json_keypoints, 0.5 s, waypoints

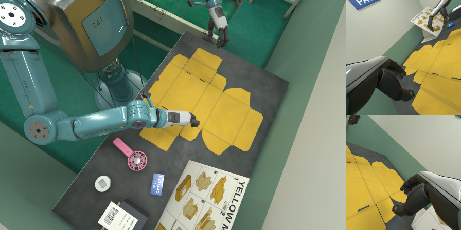R 593 -159 914, 22 20 -95, 84 46 29, 45, tips 15 16 124, 21 77 126, 4 77 125. L 525 234 939, 22 -20 -96, -85 45 -29, 45, tips 15 -16 124, 21 -77 126, 4 -77 125. Base. Camera 635 -367 1581, -14 30 -94, 86 51 4
{"right": {"points": [566.6, -183.1, 1028.2, 565.5, -173.6, 904.1, 620.3, -143.7, 923.1], "thumb": [15.2, 16.4, 124.5], "index": [21.0, 76.6, 125.7], "middle": [4.2, 77.0, 125.4]}, "left": {"points": [498.8, 258.1, 1053.3, 497.0, 248.8, 929.3, 552.3, 219.3, 947.9], "thumb": [15.4, -16.4, 124.5], "index": [21.0, -76.6, 125.6], "middle": [4.2, -77.0, 125.4]}, "base": [0.0, 0.0, 0.000]}

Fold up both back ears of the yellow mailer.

{"right": {"points": [587.8, -224.5, 985.1, 604.5, -200.6, 864.9, 640.7, -161.6, 892.6], "thumb": [14.7, 19.5, 123.7], "index": [21.0, 74.7, 125.2], "middle": [4.2, 74.0, 125.4]}, "left": {"points": [567.3, 248.9, 991.6, 583.5, 224.0, 871.5, 620.0, 185.4, 899.4], "thumb": [14.8, -19.5, 123.7], "index": [21.0, -74.8, 125.2], "middle": [4.2, -74.0, 125.4]}}
